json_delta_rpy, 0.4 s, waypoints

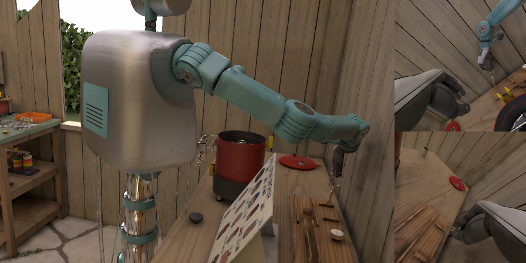R 529 -465 979, 2 -3 -100, 86 51 0, 0, tips 15 40 124, 21 54 125, 4 55 125. L 490 -189 1126, 22 -22 -95, -63 71 -31, 21, tips 15 -29 125, 21 -64 125, 4 -65 125. Base. Camera -555 -914 1401, 64 72 -27, 76 -65 6

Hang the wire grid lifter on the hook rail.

{"right": {"position": {"x": 48.9, "y": 34.7, "z": 28.4}, "rotation": {"roll": 0.1, "pitch": 0.0, "yaw": 0.0}, "thumb": {"thumb_x": -0.1, "thumb_y": 0.5, "thumb_z": -0.1}, "index": {"index_x": 0.0, "index_y": -1.2, "index_z": 0.0}, "middle": {"middle_x": 0.0, "middle_y": -0.9, "middle_z": -0.1}}, "left": {"grip": 0.21, "thumb": {"thumb_x": 0.2, "thumb_y": -0.3, "thumb_z": -0.8}, "index": {"index_x": 0.0, "index_y": -0.1, "index_z": 0.0}, "middle": {"middle_x": 0.0, "middle_y": -0.1, "middle_z": 0.0}}, "base": {"forward": 0.1, "left": 0.2, "turn_left": 0.0}}
